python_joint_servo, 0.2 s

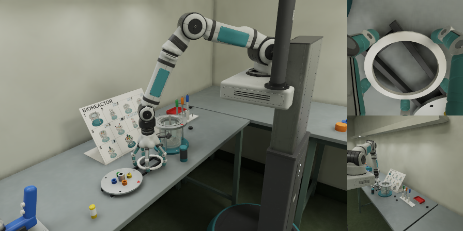R joints -50 64 90 0 26 -39, 415 421 25, 0 0 -100, 3 100 0, 125, tips 0 -71 147, 67 -22 147, 42 57 147, -41 56 146, -66 -22 146. Torso joints 859. Base. Camera -311 1147 673, 57 -73 -38, -79 -61 -4
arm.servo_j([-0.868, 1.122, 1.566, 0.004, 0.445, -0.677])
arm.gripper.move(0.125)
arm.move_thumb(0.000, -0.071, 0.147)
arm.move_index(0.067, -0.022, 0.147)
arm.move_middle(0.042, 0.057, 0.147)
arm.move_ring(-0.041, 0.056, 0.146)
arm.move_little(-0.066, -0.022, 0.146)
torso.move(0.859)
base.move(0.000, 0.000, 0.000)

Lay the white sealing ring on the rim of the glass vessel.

arm.gripper.move(0.108)
arm.move_thumb(0.000, -0.063, 0.148)
arm.move_index(0.055, -0.018, 0.148)
arm.move_middle(0.034, 0.047, 0.148)
arm.move_ring(-0.033, 0.045, 0.148)
arm.move_little(-0.053, -0.018, 0.148)
